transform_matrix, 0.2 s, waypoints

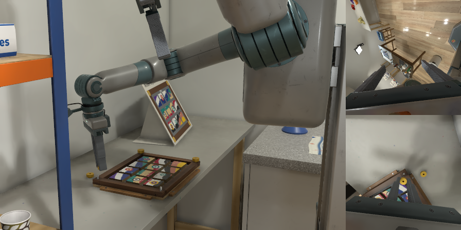R 597 -174 69, -8 -7 -99, 65 -76 0, 23. L 273 262 519, -41 65 -64, -1 -70 -71, 128. Base. Camera 35 999 539, 26 -94 -23, -96 -27 1
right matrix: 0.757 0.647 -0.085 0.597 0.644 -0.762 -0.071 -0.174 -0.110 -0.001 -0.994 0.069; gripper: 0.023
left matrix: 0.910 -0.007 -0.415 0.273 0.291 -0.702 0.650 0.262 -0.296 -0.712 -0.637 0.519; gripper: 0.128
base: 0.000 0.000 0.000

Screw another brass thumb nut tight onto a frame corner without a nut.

right matrix: 0.758 0.647 -0.085 0.605 0.643 -0.763 -0.071 -0.166 -0.110 -0.001 -0.994 0.065; gripper: 0.000
